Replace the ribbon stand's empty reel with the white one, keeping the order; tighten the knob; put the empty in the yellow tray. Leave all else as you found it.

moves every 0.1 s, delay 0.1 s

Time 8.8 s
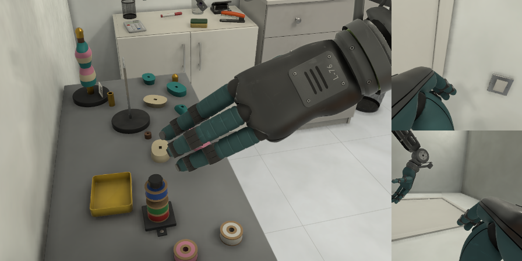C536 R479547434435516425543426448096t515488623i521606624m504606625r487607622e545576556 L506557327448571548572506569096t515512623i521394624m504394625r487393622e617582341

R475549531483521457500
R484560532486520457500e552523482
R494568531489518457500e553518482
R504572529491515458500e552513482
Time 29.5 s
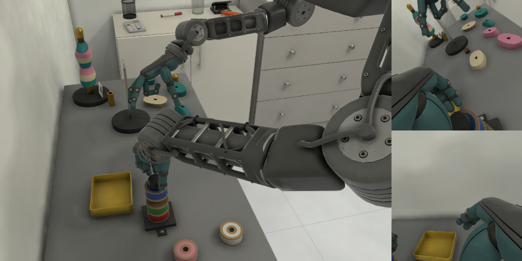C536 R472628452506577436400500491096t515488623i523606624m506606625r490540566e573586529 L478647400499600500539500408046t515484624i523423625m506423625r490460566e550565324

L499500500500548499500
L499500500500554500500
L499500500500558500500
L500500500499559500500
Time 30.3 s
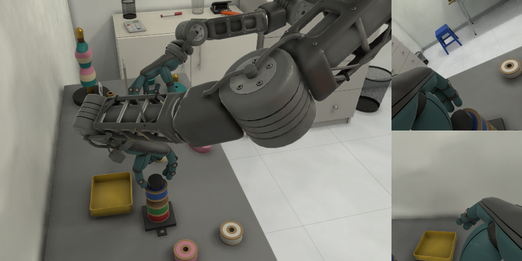C536 R472628452506577436400500491096t515488623i523606624m506606625r490540566e573586529 L477647400500600502412501453046t515484624i523423625m506423625r490460566e523562347

L499500498498559500500e477486534
L499501499499555500500
L498500498499536501500
L500501499499516500500
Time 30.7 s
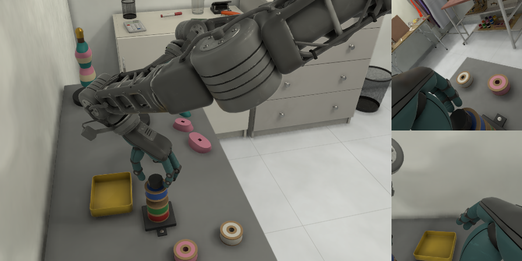C536 R472628452506577436400500491096t515488623i523606624m506606625r490540566e573586529 L476647399500600501404500528046t515484624i523423625m506423625r490460566e514557360

L500500499
hold
hold
L500500500500498500500t500496500i500505500m500505500
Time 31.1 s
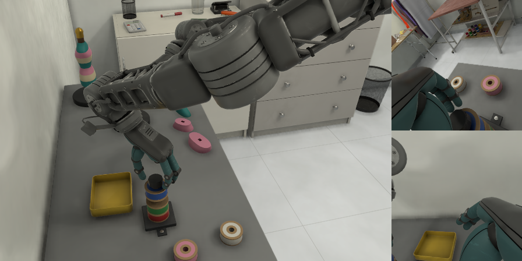C536 R472628452506577436400500491096t515488623i523606624m506606625r490540566e573586529 L477647399500600500406500534046t515484624i523423625m506423625r490460566e513556361

hold
L500500500500497500500t500496500i500505500
L500500500500497500500t500496500i500505500m500505500
L500500500500496500500i500505500
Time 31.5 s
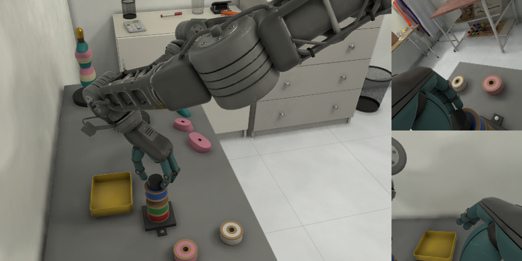C536 R472628452506577436400500491096t515488623i523606624m506606625r490540566e573586529 L477647399500600500405500531037t515480624i523428625m506428625r490460566e513557361

L500500500500492500500t500497500i500505500m500505500
L500500500500475500500t500497500i500505500m500500501e505502491
L500500500500456501500t500496500i501500500m500499500
L500500500501444500500i500499500
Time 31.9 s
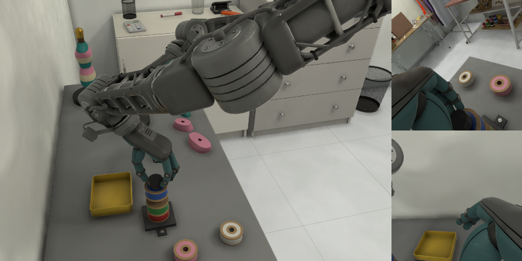C536 R472628452506577436400500491096t515488623i523606624m506606625r490540566e573586529 L477647399500600500400500509030t515476624i524432626m506431626r490460566e514557360

L501500501501442500500t500496500m500500499e522509463
L501500501501442500500t500501500i499501500
L501500501501442500500t500490498i499507499m500506499r500500499
L501500501501442500500t501480494i499513497m500511497r500500497e537507457
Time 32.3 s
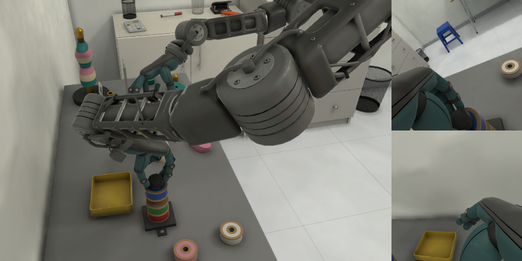C536 R472628452506577436400500491096t515488623i523606624m506606625r490540566e573586529 L477647399500600500424500435030t515475624i524431626m506430625r490460566e522561347

L501500501501442500500t502472490i498516495m499514495
L501500501501443500500t503472490m499512495r500500497
L501499501501445500500t503471490m499513495r500500497e536499468
L501499502501451500500
